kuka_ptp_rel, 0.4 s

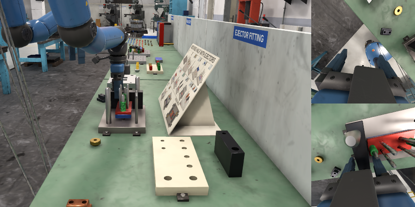R joints -41 20 69 -1 -89 76, 443 98 84, 1 0 -100, -57 -82 0, 54. L joints 29 2 111 0 -113 -29, 394 388 182, 0 0 -100, 0 -100 0, 94. Torso joints 832. Base. Camera -106 -860 398, 58 76 -31, 80 -60 2

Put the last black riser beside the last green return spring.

R: PTP_REL {A1 1.20, A2 -1.38, A3 13.27, A4 -0.01, A5 -11.86, A6 -1.34}
L: PTP_REL {A1 0.01, A2 -0.03, A3 0.05, A4 0.00, A5 -0.01, A6 -0.01}
